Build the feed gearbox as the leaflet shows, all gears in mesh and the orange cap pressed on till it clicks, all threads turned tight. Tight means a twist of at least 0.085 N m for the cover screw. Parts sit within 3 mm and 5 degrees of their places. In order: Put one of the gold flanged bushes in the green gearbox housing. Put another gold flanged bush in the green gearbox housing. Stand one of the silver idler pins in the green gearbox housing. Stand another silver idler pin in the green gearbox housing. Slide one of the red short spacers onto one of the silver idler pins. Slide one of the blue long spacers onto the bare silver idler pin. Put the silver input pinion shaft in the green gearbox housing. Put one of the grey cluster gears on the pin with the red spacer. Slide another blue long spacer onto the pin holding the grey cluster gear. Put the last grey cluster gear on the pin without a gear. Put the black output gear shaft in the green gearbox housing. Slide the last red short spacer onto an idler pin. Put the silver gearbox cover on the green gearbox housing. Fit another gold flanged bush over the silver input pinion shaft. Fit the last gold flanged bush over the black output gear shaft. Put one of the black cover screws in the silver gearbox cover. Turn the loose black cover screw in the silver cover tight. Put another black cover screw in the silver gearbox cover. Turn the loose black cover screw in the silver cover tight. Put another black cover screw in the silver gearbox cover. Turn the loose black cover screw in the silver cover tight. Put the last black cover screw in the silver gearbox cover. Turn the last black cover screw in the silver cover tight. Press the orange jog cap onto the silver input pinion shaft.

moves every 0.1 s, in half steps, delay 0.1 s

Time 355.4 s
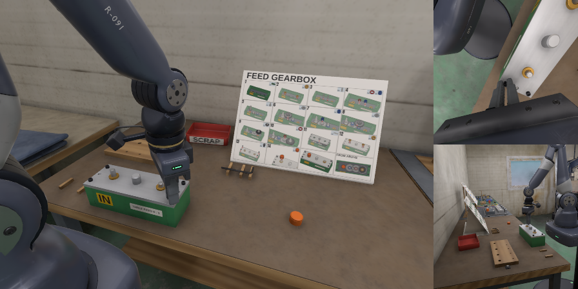C529 R479582339501600500463500593008e453450305

R496508500501612502500
R496508501501612502500
R496508501501612502500
R498508501503612501500
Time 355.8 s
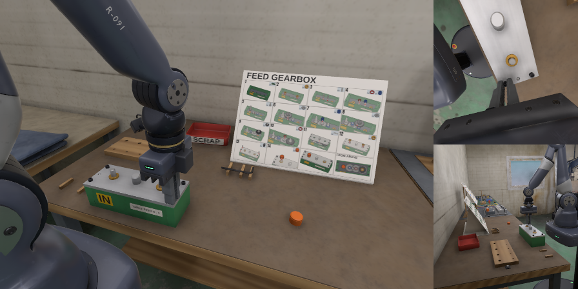C529 R479582339500600500534500594008e453450305

R498508501502612499500
R497508499500614500500
R497508499501614502500
R497508499501614502500
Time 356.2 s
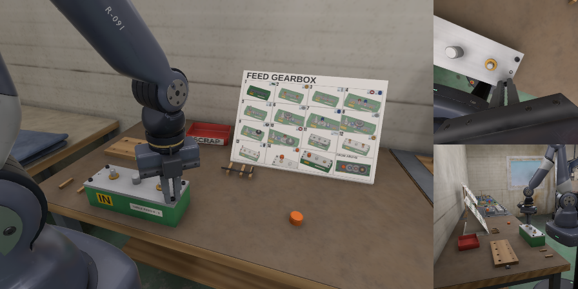C529 R479582339500600500596500529009e453450305

R498508501500604500500
R498506501500568500500
R498502501
hold
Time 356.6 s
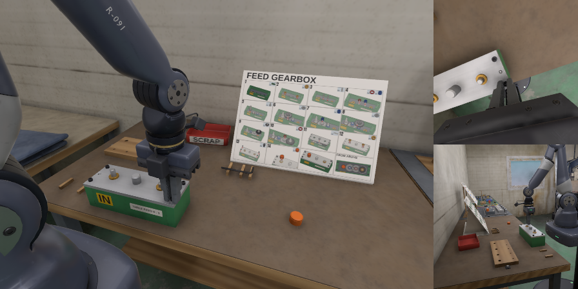C529 R479582339500600500592500462008e453450305

hold
R498502501500502500510
hold
hold
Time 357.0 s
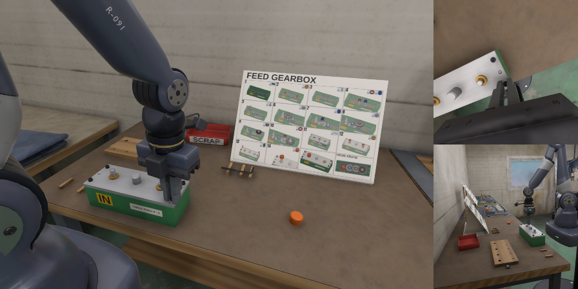C529 R479582339500600499592500460014e453450305

hold
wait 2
R498476501
R504452500
R532448499502500499500
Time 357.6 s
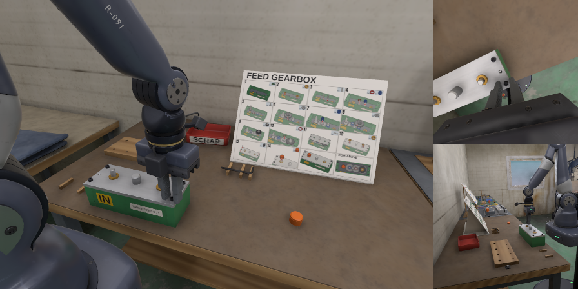C529 R479580339500600499592500460018e452450303

R559458499500498500530
R584474503500496500500
R598488504500494500500
R601498503500494500500
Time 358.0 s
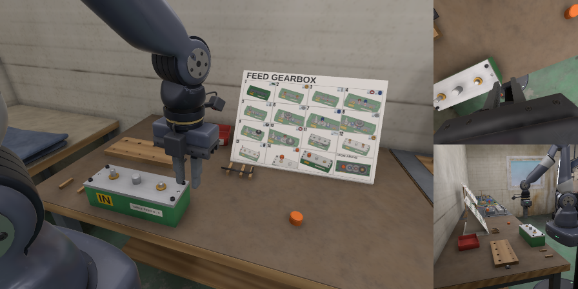C529 R491571340500600500592500461029e451449299

R603506502500494500500
R603512502499494498500
R601516503499494498500
R601522503499494498500
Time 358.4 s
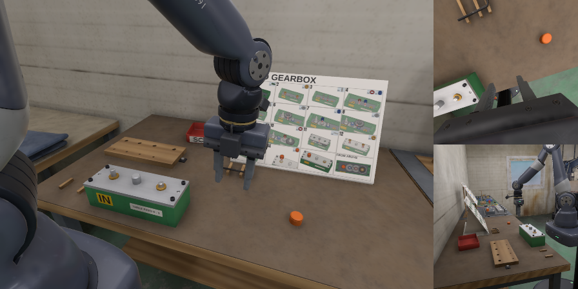C529 R513572341499600501594501466048e465452305

R599528502499494498500
R597536503499494498500
R591542503499494498500
R573546503499494498500
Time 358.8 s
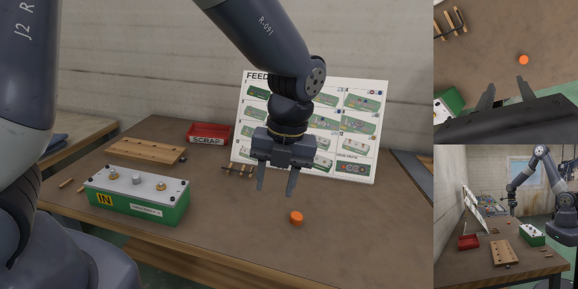C529 R535578342499600500595501470048e482460311

R554546501
R532538501
R515530501
R504520500502498499500
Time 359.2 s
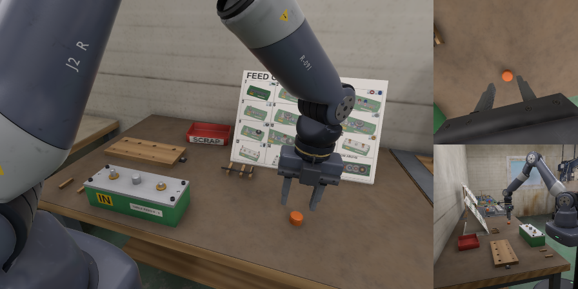C529 R548587342500600500596500473048e494469315

R502512499
R499506498500500500500
hold
hold
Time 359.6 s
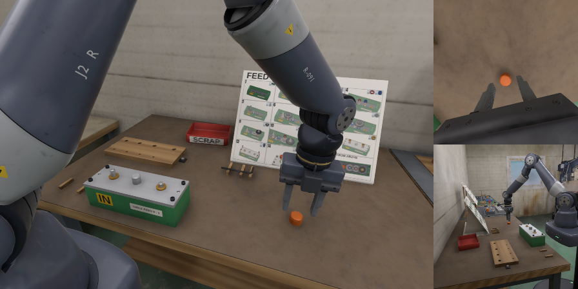C529 R548591342500600500596500473048e496471315

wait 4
R498498501
hold
hold
hold
R497514497
R494528496
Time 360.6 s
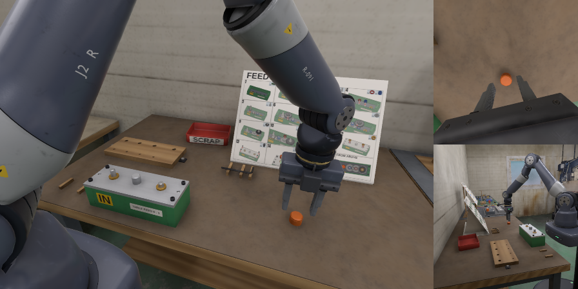C529 R548591342500600500596500473048e496471315

R496532495
R499526496
R499516498
hold
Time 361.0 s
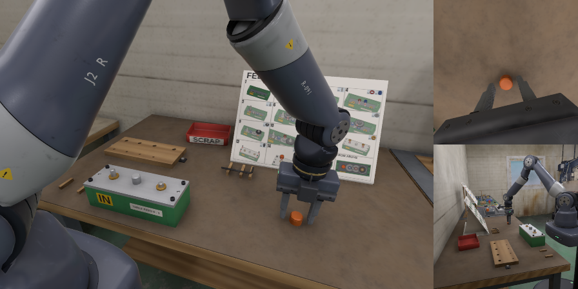C529 R548597342500600500596500473048e498474316

hold
R498498501500500500460
R498498501500500500460
R500498500500500500460
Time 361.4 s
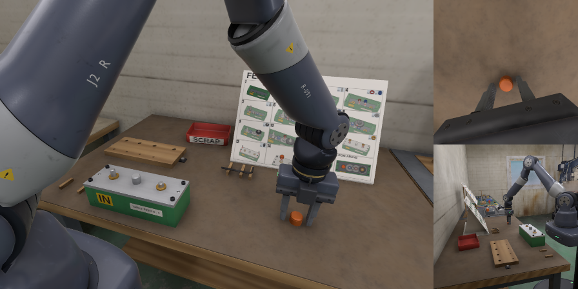C529 R548597342500600500596500473041e499474317

R499500498500500500463
hold
R497500499
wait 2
R499470498
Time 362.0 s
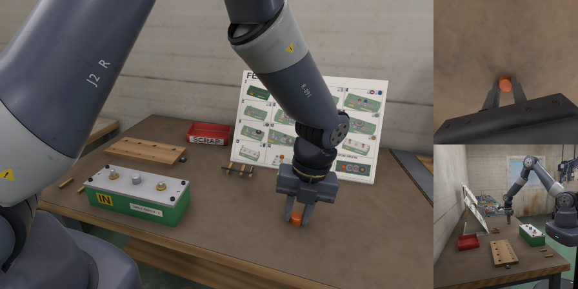C529 R548597342499600500596500473027e499474317

R496438500
R475424503499498498500
R453426507500494500500
R429436511500490500500
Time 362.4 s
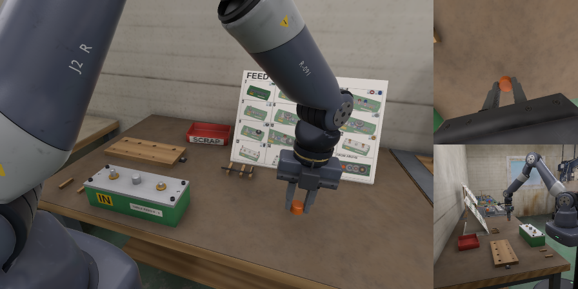C529 R546587342500600500597500474027e492468314

R413448513500488500500
R403458515500486500500
R401466515501486502500
R397472515501486502500
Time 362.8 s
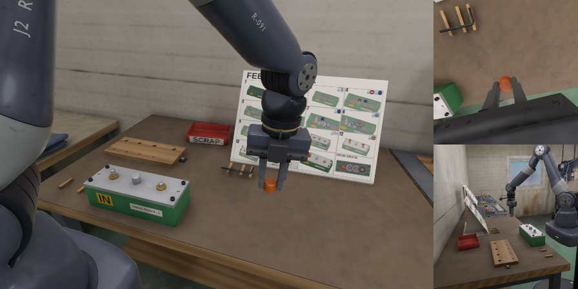C529 R528575344501600500598499483027e476457311

R397476515501486502500
R397478517501486502500
R396482517501484502500
R395484515501484502500
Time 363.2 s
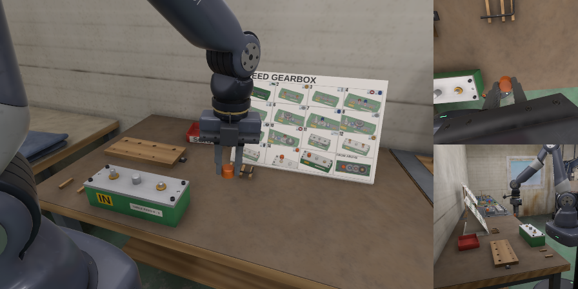C529 R505569348501600500600499493027e460451306

R395486515499486503500
R397490517499486503500
R396492517501486502500
R393494516501486502500
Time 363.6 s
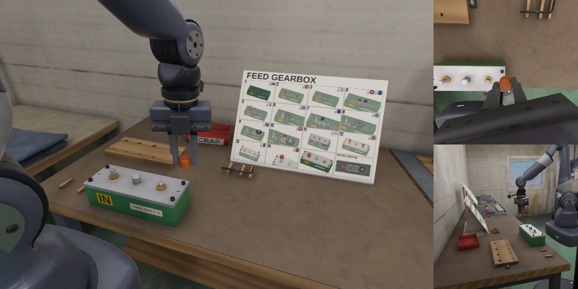C529 R482566351501600500600499505027e448449300

R395498515501484502500
R396504517501484502500
R396508517501486502500
R410514516501488502500
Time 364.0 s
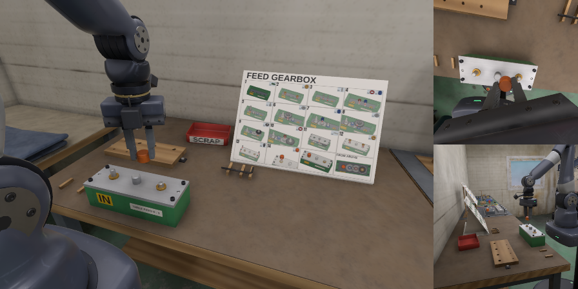C529 R459565354501600500599499517027e443448295

R424518513501490502500
R448520509501492502500
R470520507
R486518503499498503500
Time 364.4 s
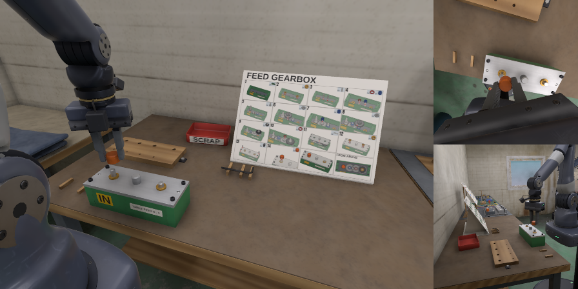C529 R442569356501600500597499524027e441448298

R494512502
hold
hold
R502500499
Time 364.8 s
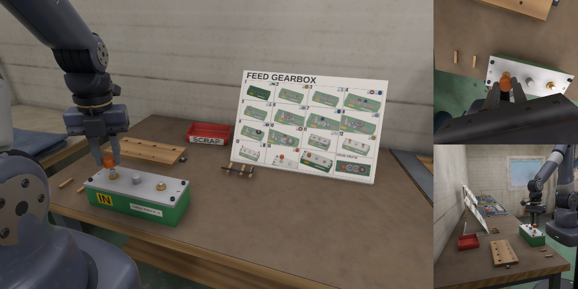C529 R440572357500600499597500525027e441449302

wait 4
R503500501
hold
R502500499
hold
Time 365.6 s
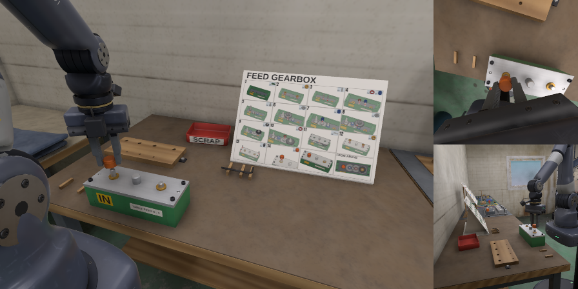C529 R441572357500600500597500525027e441449302

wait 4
R502508499
R501516497
R501516497
R502514499
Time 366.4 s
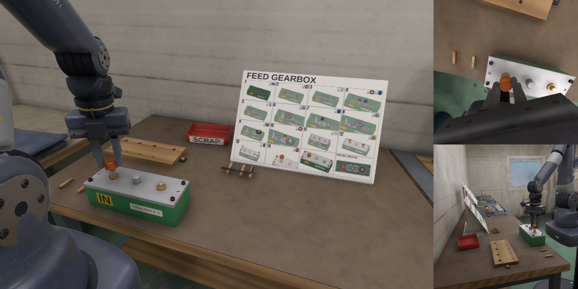C529 R441574357500600500597500525027e441449304

R502512499
R502512499
R502512499
R499512498
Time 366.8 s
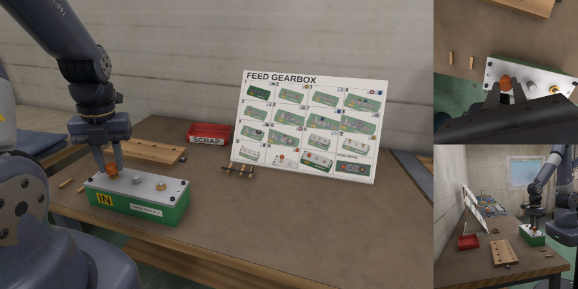C529 R441576357500600500597500525027e441450307

R499512498
R502514499
R502514499500500500500
hold
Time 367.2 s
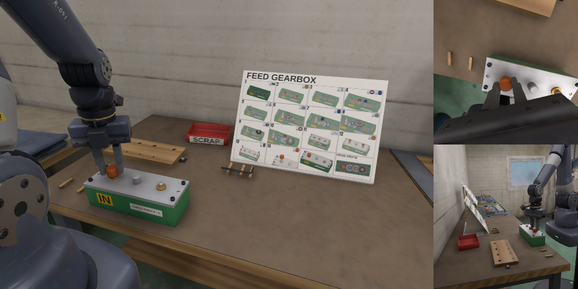C529 R441578357500600500597500525027e441450308

hold
R501508497
R501502497
R501498497
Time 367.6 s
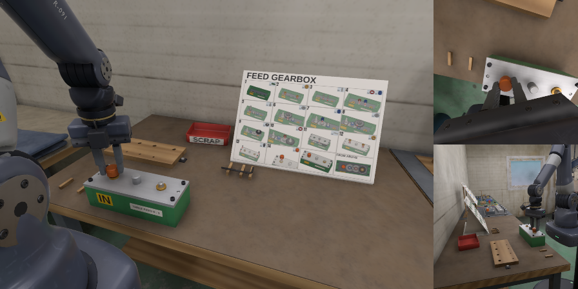C529 R441578357500600500597500525027e441450308

R502492499
hold
R500494500
hold
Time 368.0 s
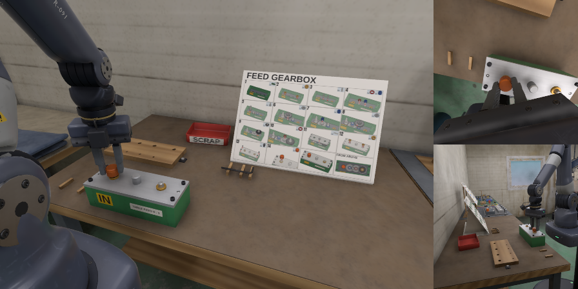C529 R441578357500600500597500525027e441450308

hold
R500498500
R500500500
hold
R502500499
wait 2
R500500500500500500510
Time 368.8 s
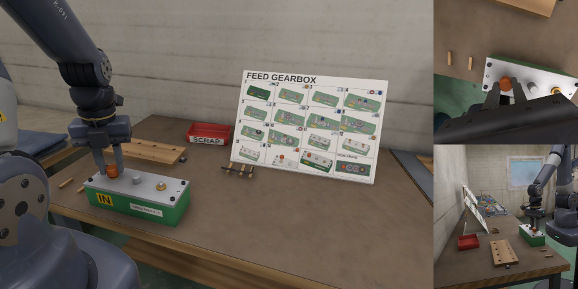C529 R441578357500600500597500525027e441450308

hold
hold
R501500497
hold
hold
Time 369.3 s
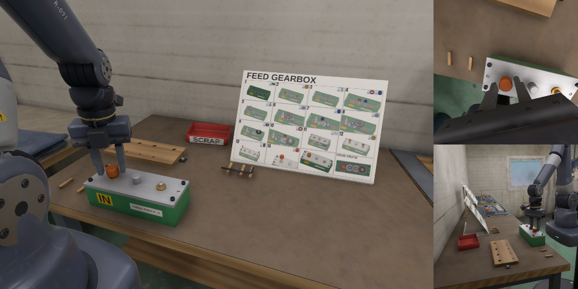C529 R441578357500600500597500525037e441450308

hold
R502476499
R500450500500500500540
R495430498500500500540
R489420500500500500538
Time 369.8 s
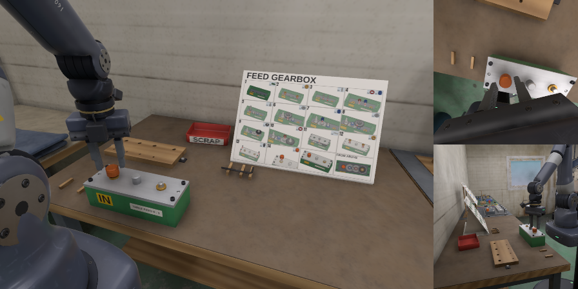C529 R441573357500600500597500525042e441449303

R485416501
R481418501
R483434500
R490456502
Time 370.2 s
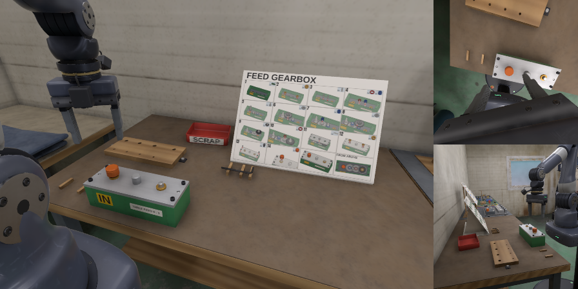C529 R437555357500600500597500525078e441448287

R496478501
hold
hold
hold
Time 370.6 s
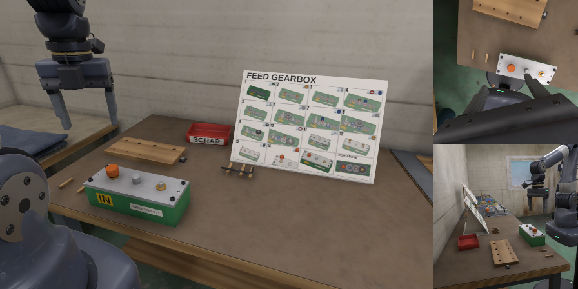C529 R436549357500600500597500525080e442448283

hold
hold
hold
hold
